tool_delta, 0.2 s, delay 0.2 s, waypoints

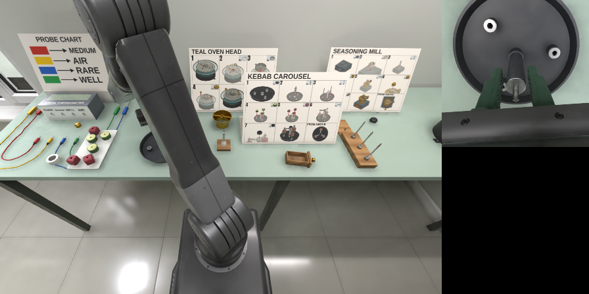R -252 556 546, 0 100 1, -90 1 -44, 30. Base. Head 0 50. Camera 1506, 0 77 64, 100 0 0

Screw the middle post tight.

R500500500500500504470 B500501500 E498499
